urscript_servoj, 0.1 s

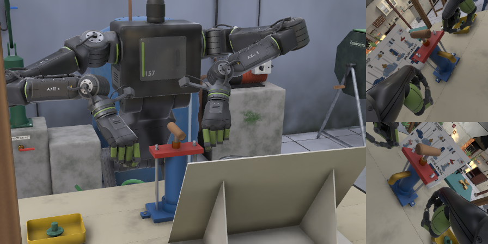R joints 57 62 -57 116 61 -64 27, 485 -237 125, 1 0 -100, 92 39 1, 3, tips 18 34 106, 18 58 108, 6 45 62, -10 42 56, -22 41 51. L joints 104 26 -112 111 60 -52 69, 471 6 137, 0 0 -100, -86 50 1, 2, tips 18 -34 106, 18 -58 108, 6 -45 63, -10 -42 56, -22 -42 51. Torso joints 405. Base. Camera 1591 -519 612, -89 35 -30, 36 93 1
servoj([0.9878, 1.0892, -1.0012, 2.0160, 1.0605, -1.1254, 0.4726]) # right
rq_move(248) # right
set_thumb([0.018, 0.034, 0.106]) # right
set_index([0.018, 0.058, 0.108]) # right
set_middle([0.006, 0.045, 0.062]) # right
set_ring([-0.010, 0.042, 0.056]) # right
set_little([-0.022, 0.041, 0.051]) # right
servoj([1.8163, 0.4592, -1.9559, 1.9438, 1.0474, -0.9106, 1.2107]) # left
rq_move(249) # left
set_thumb([0.018, -0.034, 0.106]) # left
set_index([0.018, -0.058, 0.108]) # left
set_middle([0.006, -0.045, 0.063]) # left
set_ring([-0.010, -0.042, 0.056]) # left
set_little([-0.022, -0.042, 0.051]) # left
set_torso([0.405])
set_base([0.000, 0.000, 0.0000])

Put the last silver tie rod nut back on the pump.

servoj([1.1049, 1.0584, -0.9643, 1.9918, 1.1886, -1.2375, 0.3954]) # right
rq_move(255) # right
set_thumb([0.018, 0.039, 0.103]) # right
set_index([0.019, 0.053, 0.105]) # right
set_ring([-0.010, 0.042, 0.057]) # right
set_little([-0.021, 0.041, 0.052]) # right
servoj([1.9092, 0.4523, -1.9130, 1.8973, 1.2269, -0.9141, 1.0766]) # left
rq_move(255) # left
set_thumb([0.018, -0.039, 0.103]) # left
set_index([0.019, -0.052, 0.104]) # left
set_middle([0.006, -0.044, 0.063]) # left
set_ring([-0.011, -0.042, 0.057]) # left
